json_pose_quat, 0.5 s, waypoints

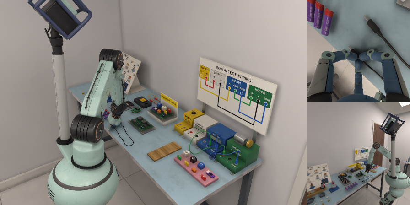R 270 401 8, 0 52 -85, -2 -85 -52, 7, tips 0 -13 131, 10 5 131, -10 5 131. Base. Camera -311 -998 998, 48 73 -48, 83 -56 -2
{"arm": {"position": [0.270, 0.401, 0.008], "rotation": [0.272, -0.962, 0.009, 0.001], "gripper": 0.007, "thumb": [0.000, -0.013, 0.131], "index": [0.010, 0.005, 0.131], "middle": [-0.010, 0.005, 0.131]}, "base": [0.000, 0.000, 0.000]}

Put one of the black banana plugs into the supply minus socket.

{"arm": {"position": [0.274, 0.390, 0.070], "rotation": [0.306, -0.951, -0.046, -0.003], "gripper": 0.000, "thumb": [0.000, -0.011, 0.130], "index": [0.002, 0.001, 0.127], "middle": [-0.004, 0.003, 0.128]}}
